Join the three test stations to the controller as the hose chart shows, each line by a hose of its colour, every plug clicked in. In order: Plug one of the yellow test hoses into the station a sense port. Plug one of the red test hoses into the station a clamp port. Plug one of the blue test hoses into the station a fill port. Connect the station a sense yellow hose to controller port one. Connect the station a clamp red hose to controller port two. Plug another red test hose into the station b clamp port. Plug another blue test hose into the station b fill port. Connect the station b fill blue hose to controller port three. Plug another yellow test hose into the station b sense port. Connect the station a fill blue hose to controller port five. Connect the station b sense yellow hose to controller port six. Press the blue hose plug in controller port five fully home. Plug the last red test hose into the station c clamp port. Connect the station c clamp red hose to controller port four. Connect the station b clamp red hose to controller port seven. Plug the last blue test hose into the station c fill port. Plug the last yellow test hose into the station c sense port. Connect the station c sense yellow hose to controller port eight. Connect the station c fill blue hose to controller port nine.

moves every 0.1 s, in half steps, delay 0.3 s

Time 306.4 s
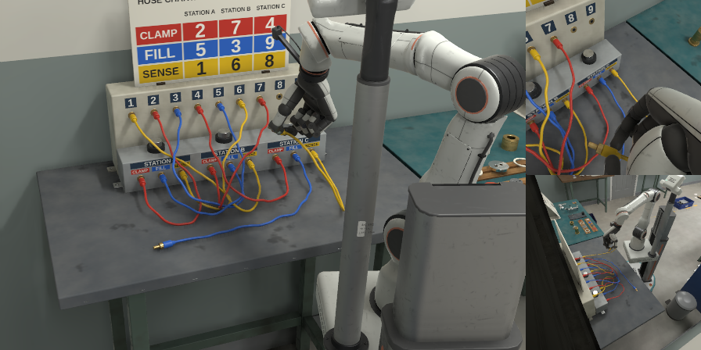C529 R516678619445583490560547565000t524551654i526580655m509564589r485561579l469560572e598606518

R519508576495522507500
R507524593497518505500
R500532601497518505500
R499532602498518504500
R498532600500516506500
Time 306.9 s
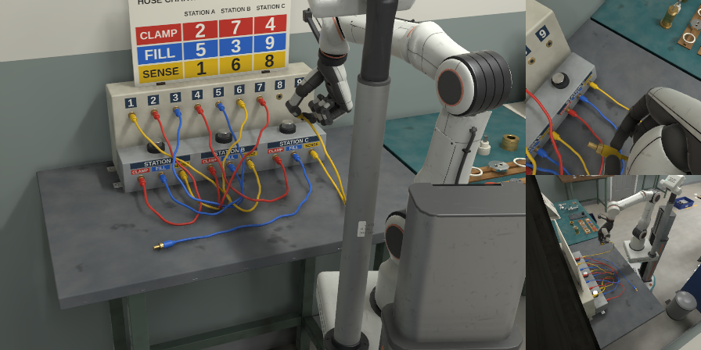C529 R526675634437578500570557543000t524551654i526580655m509564589r485561579l469560572e591604523

R498534600500516506500
R498534600500516506500
R495528592501514504500
R492522579504510505500
R489514560503506503500
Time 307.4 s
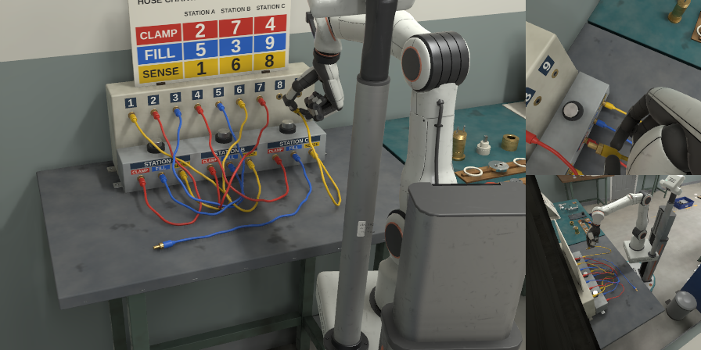C529 R525684662434575506573562529000t524551654i526580655m509564589r485561579l469560572e580604547

R490506540
R493502525
hold
hold
hold
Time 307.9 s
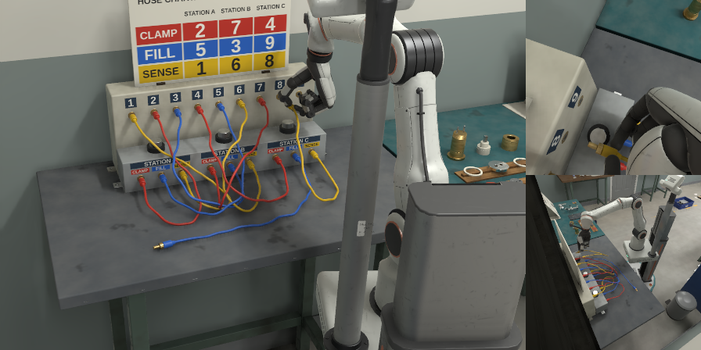C529 R522689681433573510573564523000t524551654i526580655m509564589r485561579l469560572e575609565

hold
hold
hold
R502496496
hold
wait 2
